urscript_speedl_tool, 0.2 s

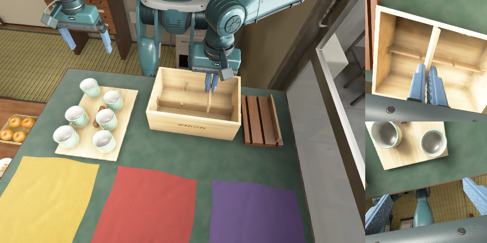R -285 413 529, 0 100 0, -99 0 12, 110. L 89 426 377, 1 100 -1, -99 1 13, 5. Base. Camera 1342, 2 85 52, 100 -2 0

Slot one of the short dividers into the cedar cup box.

speedl(in_tool([0.000, 0.000, 0.000, 0.00, 0.00, 0.00]), a=5) # right
rq_move(0) # right
speedl(in_tool([-0.010, 0.184, 0.001, -0.03, -0.01, 0.07]), a=5) # left
rq_move(255) # left
set_base([0.000, 0.000, 0.00])
